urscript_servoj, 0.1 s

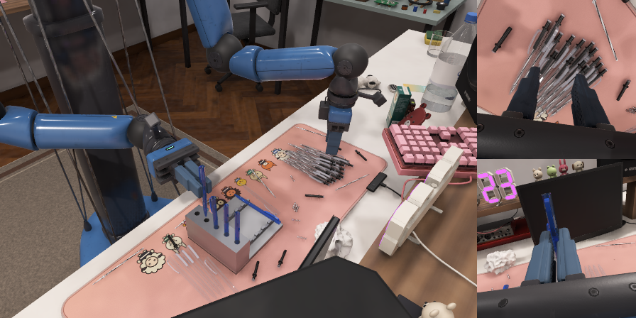R joints -51 -21 104 -94 -61 -82, 436 -88 912, 99 -17 0, -17 -99 0, 9. L joints 11 14 92 0 -106 -161, 509 299 826, 0 0 -100, 50 -87 0, 40. Torso joints 674. Base. Camera 792 -404 1375, -50 58 -64, 76 65 1
servoj([-0.8855, -0.3682, 1.8115, -1.6409, -1.0632, -1.4233]) # right
rq_move(230) # right
servoj([0.1921, 0.2360, 1.6130, 0.0007, -1.8456, -2.8130]) # left
rq_move(145) # left
set_torso([0.674])
set_base([0.000, 0.000, 0.0000])

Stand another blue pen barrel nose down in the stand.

servoj([-0.8785, -0.3672, 1.8028, -1.6504, -1.0562, -1.4097]) # right
rq_move(254) # right
servoj([0.1918, 0.2356, 1.6139, 0.0006, -1.8460, -2.8127]) # left
